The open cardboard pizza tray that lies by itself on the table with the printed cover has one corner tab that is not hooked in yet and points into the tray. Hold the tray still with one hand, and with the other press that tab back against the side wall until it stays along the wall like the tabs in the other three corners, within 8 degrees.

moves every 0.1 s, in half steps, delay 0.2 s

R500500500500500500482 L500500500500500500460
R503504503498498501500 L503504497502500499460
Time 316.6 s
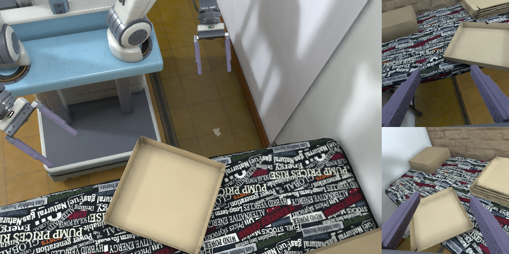C565 R442718334580541456442533426080e381644418 L537755416513548413401509490080e507656459

R512510508495492504500 L506508489503500501460
R524522516491484508500 L511518476507502501460
R537534525487476514500 L516528462512502502460
R547544532484470518500 L520536450516504502500
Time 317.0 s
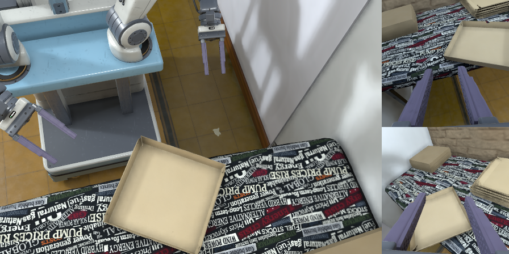C565 R443719335580541457443531424062e382644417 L538756415513549414401509490025e508656458

R551550537483466521500 L522540445516504502500
R549554538483464521500 L520540441516504502500
R547556538480462519500 L518540440516504502500
R543558540480462519500 L513538440518504501500
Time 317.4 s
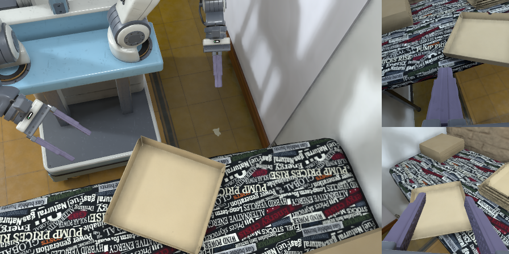C565 R451726340582547468455518412062e383644411 L541762407510556418401508493000e512657452

R542558541480462519500 L511538439518502501500
R539560540481464521500 L508536438517502499500
R536560539481464521500 L505536437515502500500
R534562538481464521500 L501534436516504502500
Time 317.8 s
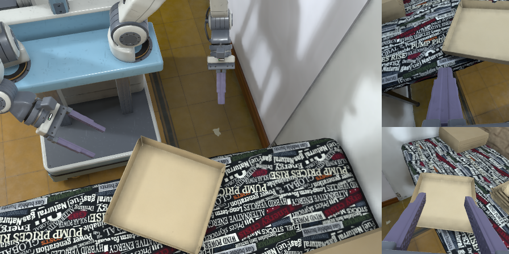C565 R459737348582554480476502403062e387645403 L544769396508565424400508496000e517658443

R532562539480464519500 L498534435516504502500
R529562537480464519500 L496534434516504502500
R527562536480464519500 L492534436516504502500
R524562535481464521500 L487532436516504502500
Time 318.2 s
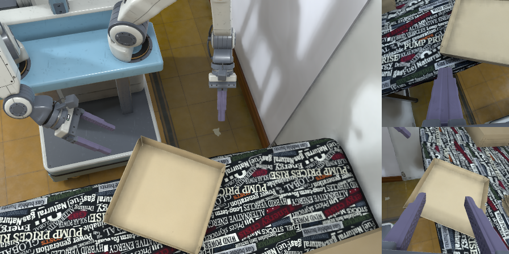C565 R465748354578562491498488401062e393647396 L544775384506572431400507499000e519659433

R521562534481464521500 L484530437516504502500
R519562533481464521500 L481530436515502500500
R518562531481464521500 L479530437515502500500
R515562530481464521500 L474530439516504502500
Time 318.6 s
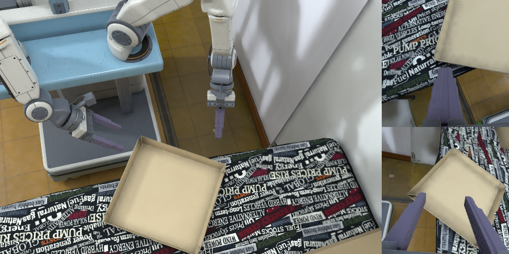C565 R470760361569572500525476406062e403651389 L542782371503579439400506503000e519662419

R513562529480464519500 L472528440516504502500
R512562528480464519500 L468526440516504502500
R509560526483464521500 L464526442516504502500
R510558524481464521500 L460524443516504502500
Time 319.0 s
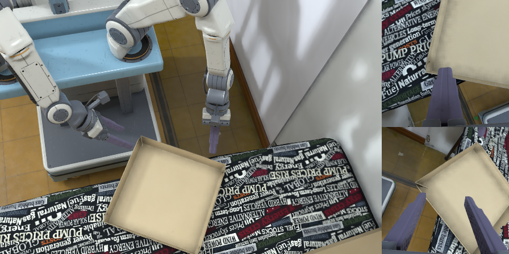C565 R472770366560580505546471416062e409653387 L538787362501584446400505505000e517663410

R507556521481464521500 L457524447513504501500
R506556519480464519500 L454524448513504501500
R505554517480464519500 L452522449513502501500
R505554517481464521500 L448520451516502502500
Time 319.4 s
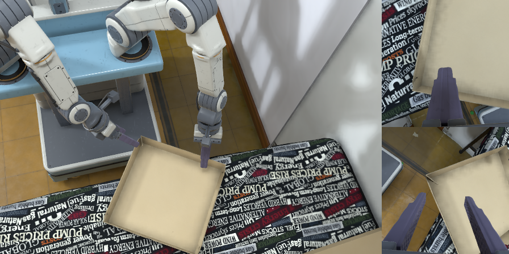C565 R474781370548587507567469432062e418658385 L531791352499589454400503508000e513666400

R505552515481464521500 L446520456516504502500
R503548512482466519500 L448520459513504501500
R502540510483468516500 L452518464512504502500
R503530507486474513500 L460514474510502502500
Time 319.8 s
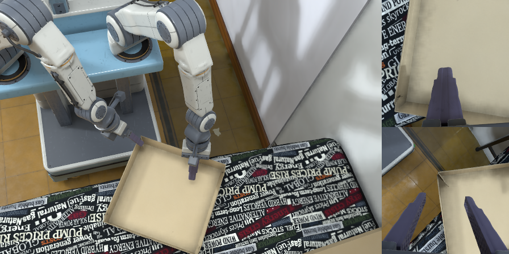C565 R475791373534594505585472455062e428664385 L521795342497593464401501510000e505669389

R502522506490482511500 L472506481507502501500
R503512501 L483504490504500500500
R500506500497496503500
hold
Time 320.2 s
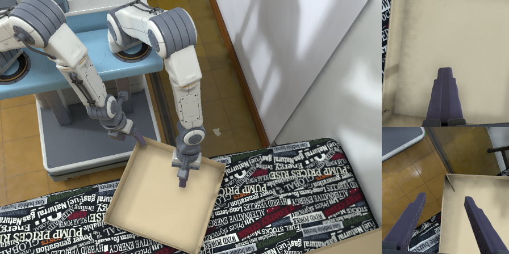C565 R475796374527596503592475468062e432667386 L515797338496595468401500512000e502670385

hold
hold
R503512503 L501524502
R508526503 L500550504
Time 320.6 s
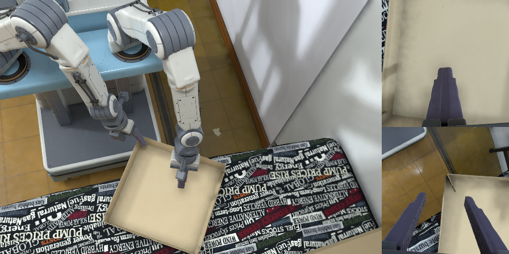C565 R475796374526597502592476469062e433667387 L514797338497595469401500512000e501671385

R512542503 L499570503
R512546503 L501568502
R512544502 L502552499
R509536500 L502536499
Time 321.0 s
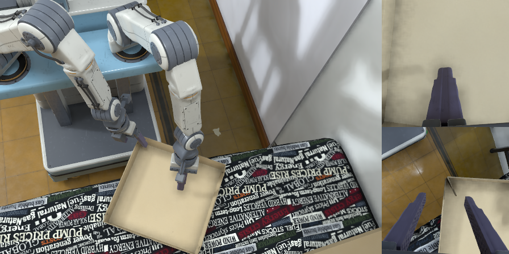C565 R477801375526597502592476469062e436670386 L514806339496595469401500511000e504676381

R509524500 L500518500
R504516500
L500512500
R502504499
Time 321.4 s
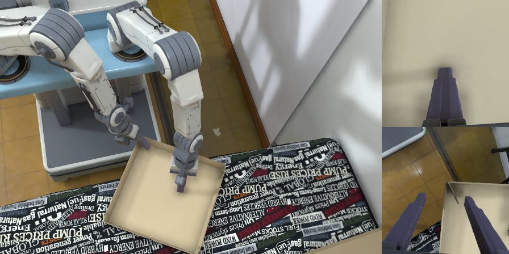C565 R478807375526597502592476469062e440676384 L515811338497595468401500512000e506681378

hold
R500500500500500500460
R500500500500500500460
R500500500500500500460
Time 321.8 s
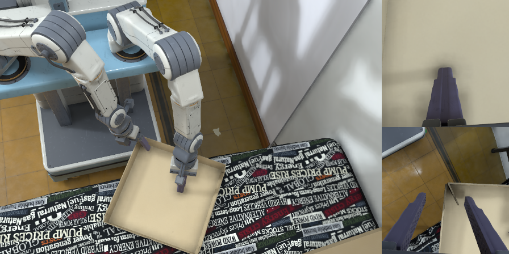C565 R479808375526597502592476469056e441677384 L515811338497595468401500512000e506681378

R500500500500500500475
hold
hold
hold
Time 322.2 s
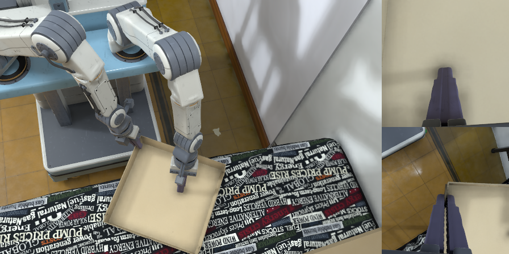C565 R479808375526597502592476469003e441677384 L515811338497595468401500512000e506681378

hold
R500500500500500500537
hold
hold
hold
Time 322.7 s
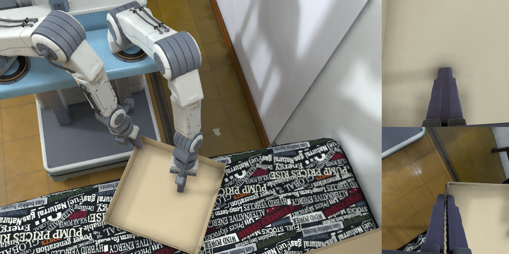C565 R478808375526597502592476469033e441677384 L515811338497595468401500512000e506681378

R499490498500500500540 L500502500
R495474498 L501486502
R490454498 L500462504500500500540
R489436500 L501434508500500500540
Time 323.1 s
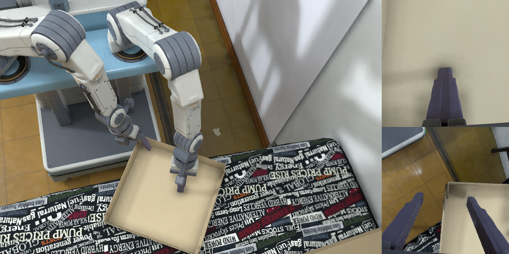C565 R479807375526597502592476469079e441677384 L515811338496595469401500512000e506681378

R489424500 L500418511500500500540
R489414500500500500500 L502410514500500500540
R488406498 L502404519
R490416498 L502414521
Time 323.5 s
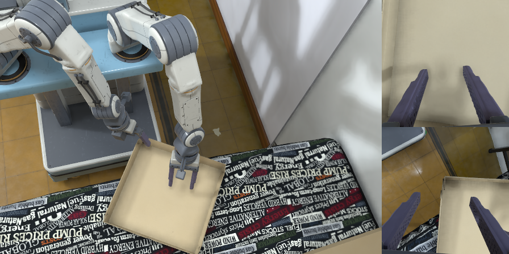C565 R477796375526596502592476469079e434669387 L515800340496595469401500512071e503673383

R493438499 L503436518
R496466500 L500464511503500501500
L500484504
hold
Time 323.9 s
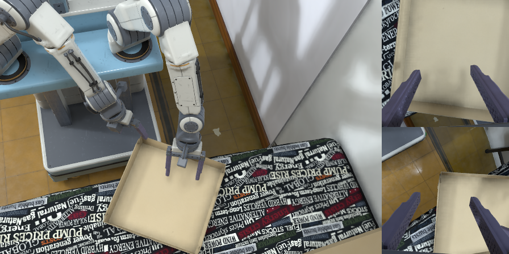C565 R475782375526596502592475469079e424659392 L515785343497595468401500512080e498662394

L500500500
hold
R500500500
hold
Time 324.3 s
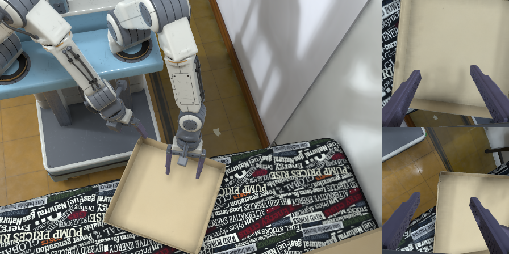C565 R475781375526596502592476469079e423658392 L515784343496595469401500512080e498661395

hold
hold
hold
hold
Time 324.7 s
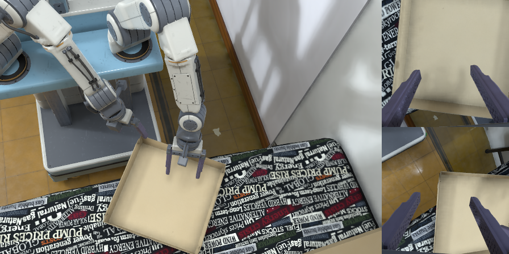C565 R475781375526596502592476469079e423658392 L515784343496595469401500512080e498661395

hold
hold
hold
hold
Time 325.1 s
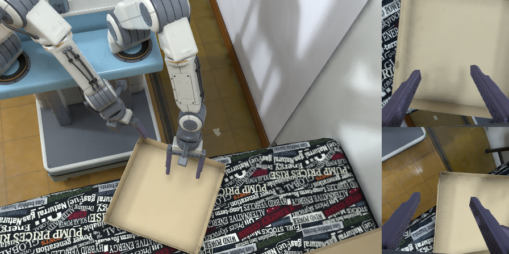C565 R475781375526596502592476469079e423658392 L515784343496595469401500512080e498661395

done
